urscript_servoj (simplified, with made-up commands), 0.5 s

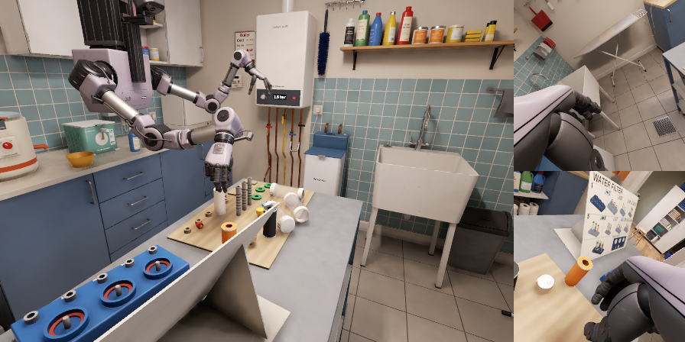R joints 46 2 58 -36 -100 80, 622 -395 170, 0 0 -100, 2 -100 0, 24, tips 15 27 125, 22 66 125, 5 67 125, -11 40 66, -27 38 59. L joints 57 27 95 28 -115 3, 592 425 424, 0 0 -100, -100 0 0, 96, tips 15 12 123, 26 -105 124, 5 -106 125, -16 -106 122, -40 -102 103. Torso joints 795. Base. Camera 859 -1147 496, -16 93 -33, 98 18 1
right: servoj([0.8062, 0.0350, 1.0126, -0.6343, -1.7479, 1.3894])
right: rq_move(190)
right: set_thumb([0.015, 0.027, 0.125])
right: set_index([0.022, 0.066, 0.125])
right: set_middle([0.005, 0.067, 0.125])
right: set_ring([-0.011, 0.040, 0.066])
right: set_little([-0.027, 0.038, 0.059])
left: servoj([1.0001, 0.4626, 1.6606, 0.4811, -2.0026, 0.0462])
left: rq_move(0)
left: set_thumb([0.015, 0.012, 0.123])
left: set_index([0.026, -0.105, 0.124])
left: set_middle([0.005, -0.106, 0.125])
left: set_ring([-0.016, -0.106, 0.122])
left: set_little([-0.040, -0.102, 0.103])
set_torso([0.795])
set_base([0.000, 0.000, 0.0000])

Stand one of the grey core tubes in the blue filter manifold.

right: servoj([0.8063, 0.0355, 1.0152, -0.6293, -1.7438, 1.3938])
right: rq_move(192)
right: set_middle([0.005, 0.066, 0.125])
left: servoj([1.0051, 0.4584, 1.6547, 0.4740, -2.0040, 0.0408])
set_base([-0.068, -0.046, 0.1714])
